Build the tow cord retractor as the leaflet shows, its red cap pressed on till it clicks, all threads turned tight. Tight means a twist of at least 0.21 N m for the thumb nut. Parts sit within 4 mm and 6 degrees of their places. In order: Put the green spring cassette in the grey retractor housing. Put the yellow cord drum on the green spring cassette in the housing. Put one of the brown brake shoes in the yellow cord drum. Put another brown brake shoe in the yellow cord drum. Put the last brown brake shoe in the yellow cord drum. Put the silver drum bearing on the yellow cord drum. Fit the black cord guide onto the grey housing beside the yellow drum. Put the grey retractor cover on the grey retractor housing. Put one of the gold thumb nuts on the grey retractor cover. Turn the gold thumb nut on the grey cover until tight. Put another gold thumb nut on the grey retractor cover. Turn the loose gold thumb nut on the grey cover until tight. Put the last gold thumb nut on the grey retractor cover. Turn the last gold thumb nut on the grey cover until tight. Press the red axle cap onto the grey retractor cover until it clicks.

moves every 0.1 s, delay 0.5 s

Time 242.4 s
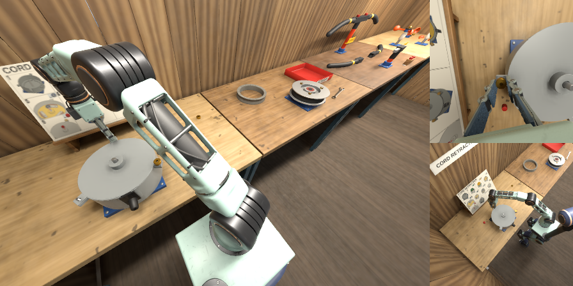C550 R390616355500600499565500424025e464529310

R501499499500500500500
hold
hold
R501499499500474500521
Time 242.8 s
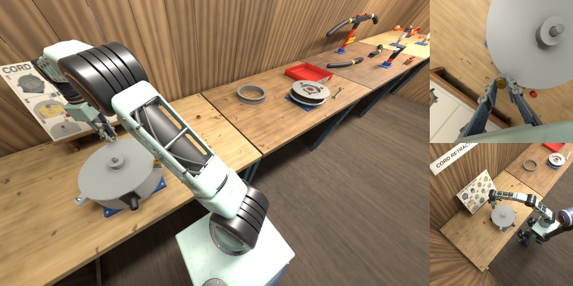C550 R390616355499600500496500400025e462528307

R501498499500449499500
R500499500500440500500
R499501501500440500500
R500501501500440500500
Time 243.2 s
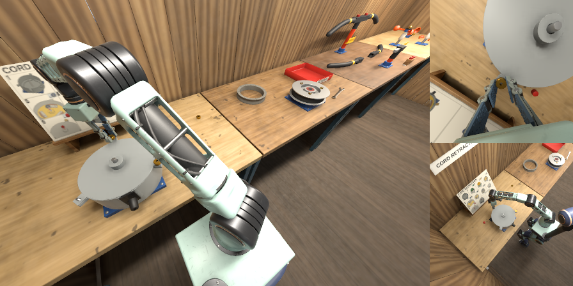C550 R390616355499600500494500400025e462528307

R500500500500439500500
R500500500500440500500
R500500500500441500500e507502512
R500500500500441500500
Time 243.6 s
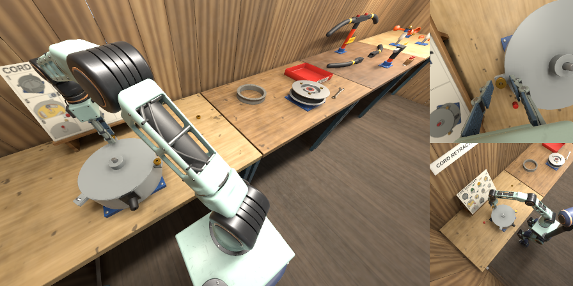C550 R390615355500600500560500420046e464528310

R500500500500441500500
R500500500500441500500
R500500500500440500500
R501500500500440500500
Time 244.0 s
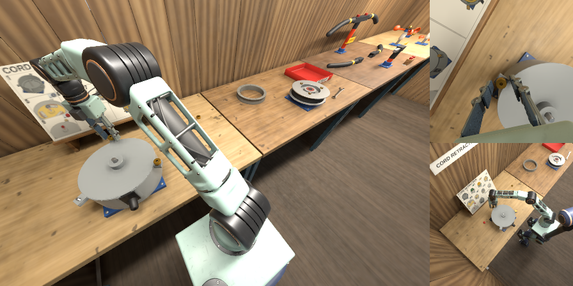C550 R390615355500600500600500498046e466529314

R500500500500441500500
R500500500500440499500e505507513
R500500500500441499500
R500500501500441500500
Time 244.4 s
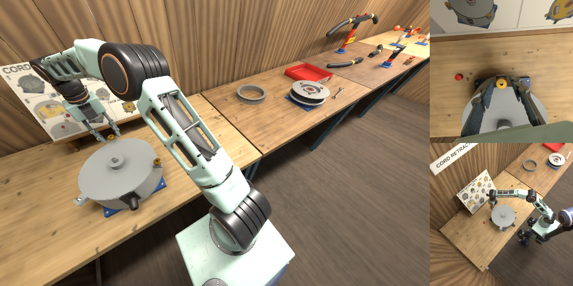C550 R390615355499600500564501577046e469530318

R500500500500440500500
R500501500500439500500
R499500500500441500500
R500500500500441500500
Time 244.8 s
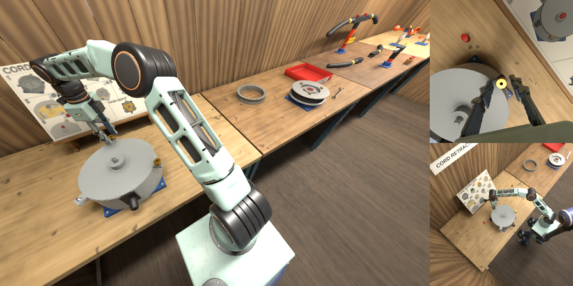C550 R390615355500600499480501598046e471532323

R500500500500443500472
R500500501500465500500e503507508
R500500500500487500500
hold
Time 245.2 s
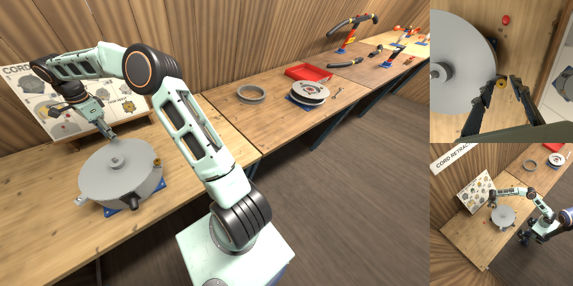C550 R390615355500600500411500546046e473535327

hold
hold
R500500500500505500500
R500500500500525500500
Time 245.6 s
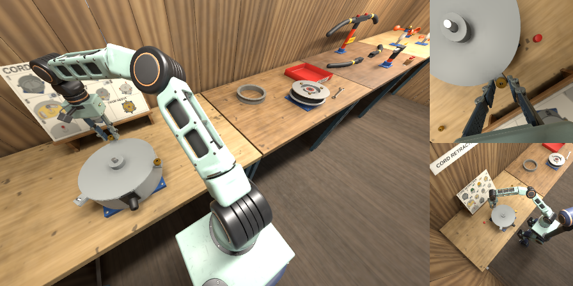C550 R389615355500600499402500482029e474537331

R500500500500547500500
R500500500500558500500
R500500500500560500500
R500500500500559500500
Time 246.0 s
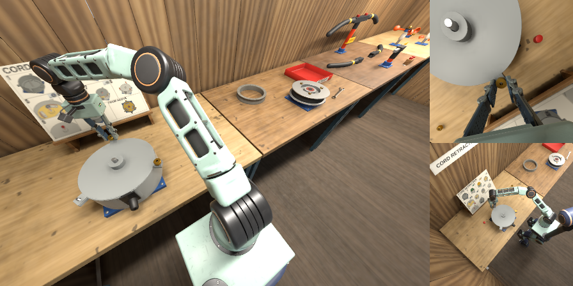C550 R390615355500600499402500483026e475538331

R500500500500560500500
R499500500500561500500
R499499500500559500500
R499499500500561500504e496496492
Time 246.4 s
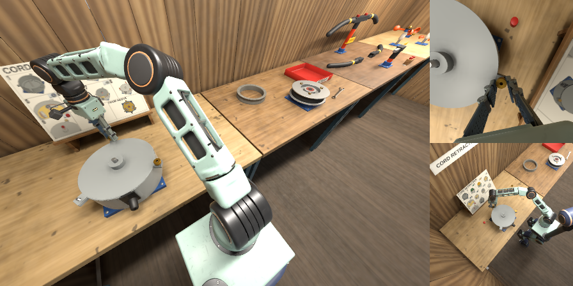C550 R390615355500600499413500550026e473535328

R499499500500560500500
R499499500500561500500
R499499500500561500500
R499499501500559500500
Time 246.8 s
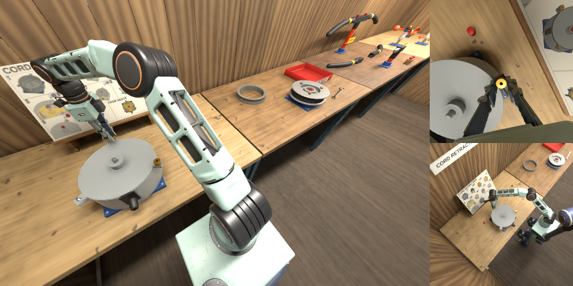C550 R390615355500600499485501599025e471532324

R499499501500560500500
R500499501501559500500
R500499501501560500500
R500499501500560500500
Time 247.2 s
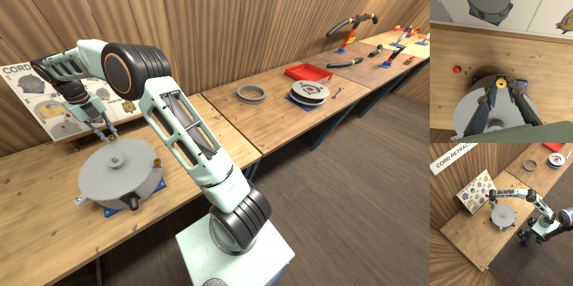C550 R390616355500600499568501573025e469531320

R500499501500561500500
R500499500500559500500e495499492
R500499500500560499500
R500499500500561499500
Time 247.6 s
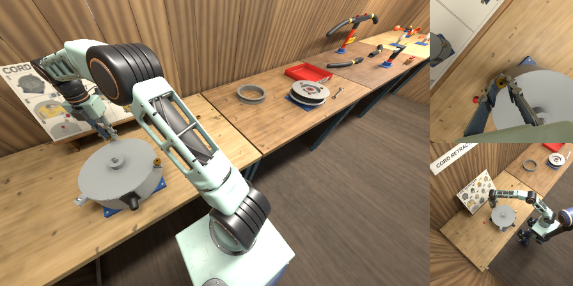C550 R390616355500600499600500493025e467529315

R501499500500556500500
R501499500500535500500
R501499500500512499500
hold
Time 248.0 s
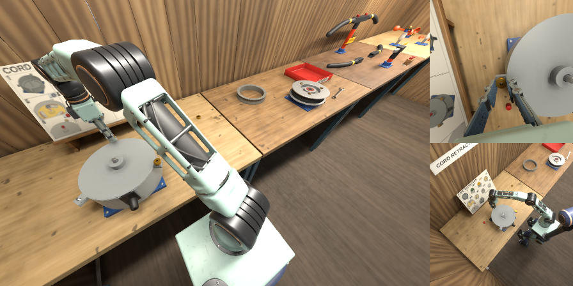C550 R389616355499600499556500417025e464529311

R501499499500500500500
hold
hold
R501499500500475500520
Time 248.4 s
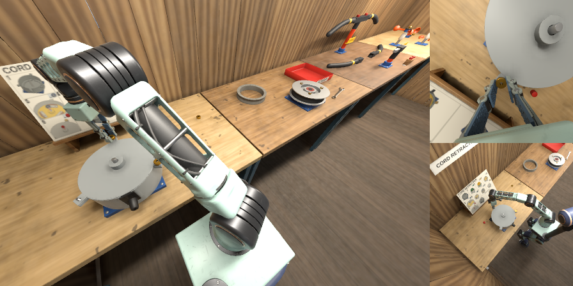C550 R390616355499600499495499400025e462529307

R501499500500450500500
R500499500500440500500
R500500500500440500500
R500501500501439500500e507501512
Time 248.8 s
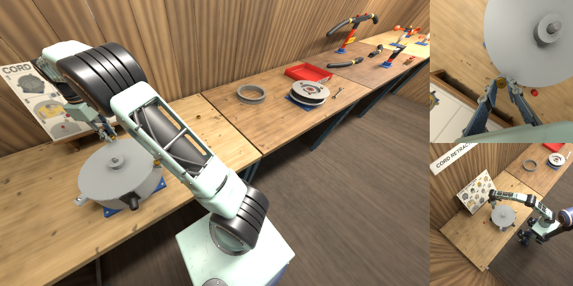C550 R390616355499600499494499400025e462529307

R500500500501439500500
R500500500500441500500
R500500500500441500500
R500500500500441500500
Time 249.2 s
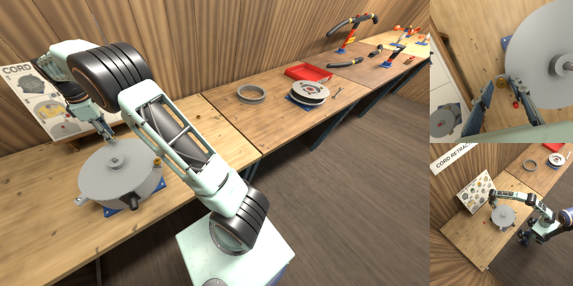C550 R389615355500600499559500419045e464529310

R500500500500440499500
R500501500500440499500
R500501500500440500500
R500500500500441500500
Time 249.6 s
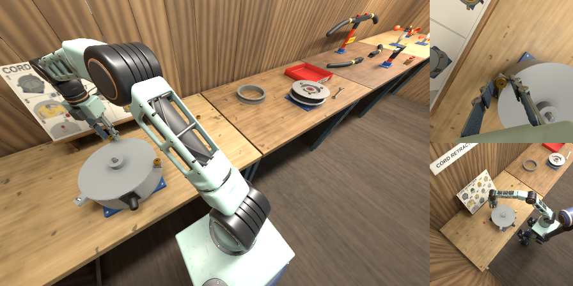C550 R390615355500600500600500497045e467529314

R500499500500440500500e505505513
R500500500500439500500
R500500501500440500500
R500500500500440499500
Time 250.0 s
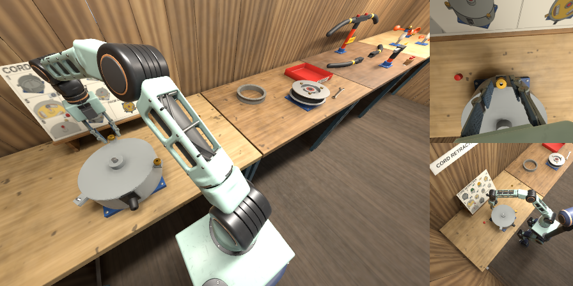C550 R390615355500600500564500576045e469530318

R500500500500441499500
R500501500500440500500
R500500500500440500500e506508512
R500500500500439500500
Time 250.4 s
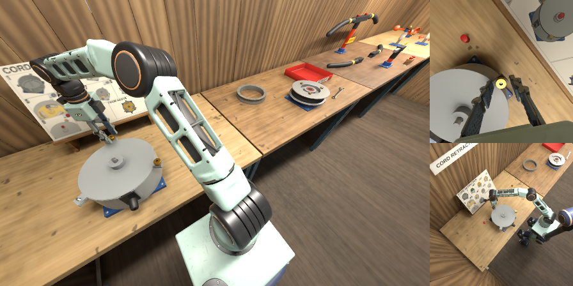C550 R390615355499600500480500598045e471532323

R500500501500444500472
R500500500500466500500
R500500499500488500500
R500500500
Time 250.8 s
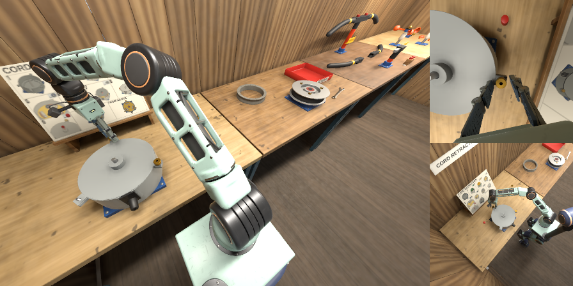C550 R389615355500600500411500546045e473534327

hold
hold
R500500500500504500500
R500500500500525500504
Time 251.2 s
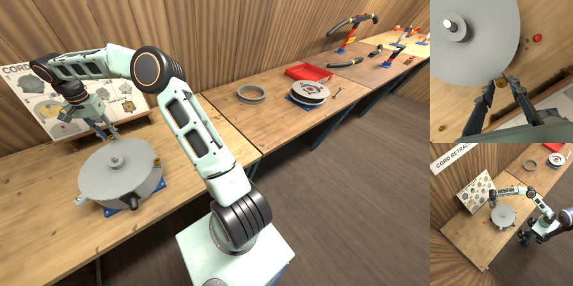C550 R389615355500600499402500482032e474537331

R500500500500548500500
R500500500500558500500
R500500500500560500500
R499500500500560500500
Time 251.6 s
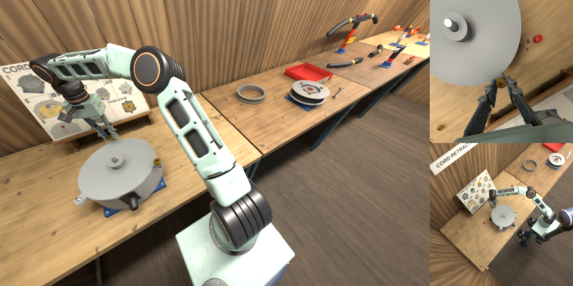C550 R389615355500600499401500483025e474537331

R499500500500559500500e496496493
R499500500500561500500
R499500500500560500500
R499500500500560500500
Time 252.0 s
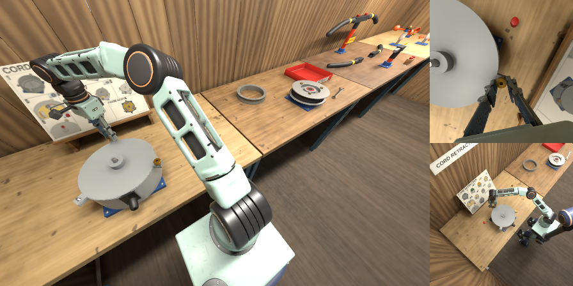C550 R390615355500600499413500550025e473535328

R499500500500559500500
R499500500500561500500
R499500501500560500500
R499499501500560500500
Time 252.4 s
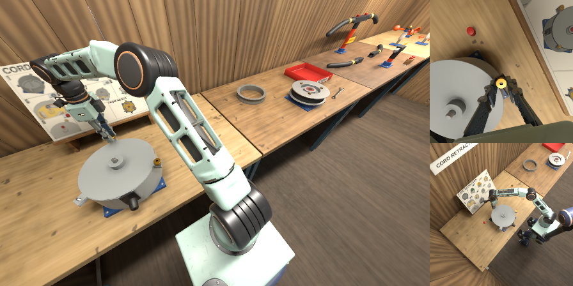C550 R390615355500600499486501599025e471533324

R499499501500560500500
R499499501501560500500
R499499501501560500500
R499499501501560500500e496498492
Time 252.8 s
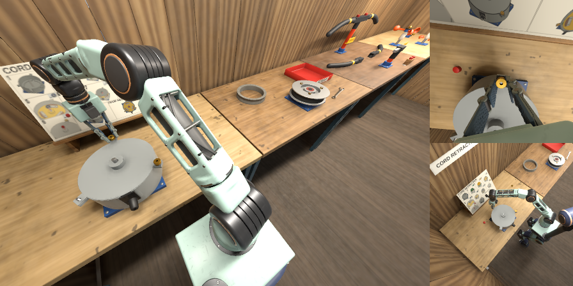C550 R390615355500600499568501573025e469531319

R500499501500560500500
R500499500500560500500
R500499500500560500500
R500499500500561500500
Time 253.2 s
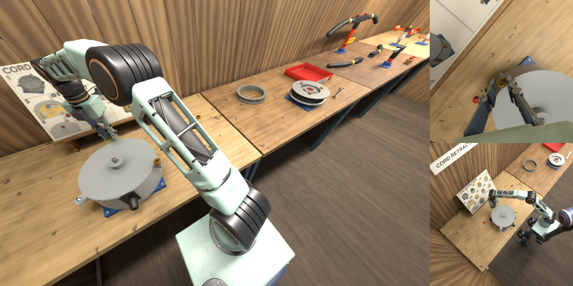C550 R390616355500600499600500492025e466529315

R500499500500556499500
R500499500500535499500
hold
hold
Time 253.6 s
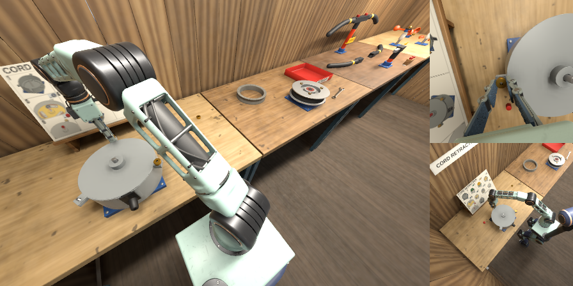C550 R390616355499600499556500417025e464529311

R500499500500500500500
R500499500500496500521
R500499500500476500500
R500500500500454500500
